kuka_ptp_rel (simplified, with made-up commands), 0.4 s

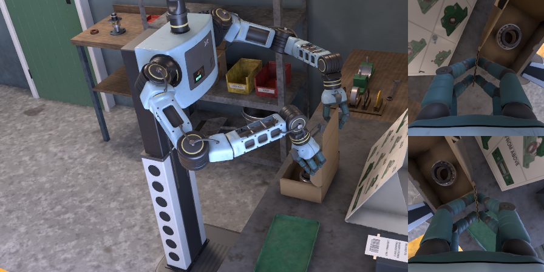R joints 55 36 -61 91 64 -78 76, 548 -120 171, 20 26 -95, 86 -51 5, 0, tips 19 -7 131, 19 7 131, -19 11 130, -19 -3 129. L joints 55 38 -60 89 67 -77 69, 556 142 170, 19 -26 -95, -89 -46 -5, 0, tips 18 8 131, 19 -6 130, -19 -10 131, -19 4 130. Torso joints 843. Base. Camera 908 -1331 1160, -44 71 -55, 88 45 -13

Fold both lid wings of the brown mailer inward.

R: PTP_REL {A1 -3.62, A2 0.80, A3 2.94, A4 3.28, A5 -0.69, A6 0.82, A7 16.03}
R: GRIP(0.3)
L: PTP_REL {A1 -3.32, A2 1.00, A3 2.63, A4 3.52, A5 -0.66, A6 0.41, A7 16.62}
L: GRIP(0.1)
L: SET_index({index_x 0.0, index_y -0.4, index_z 1.5})
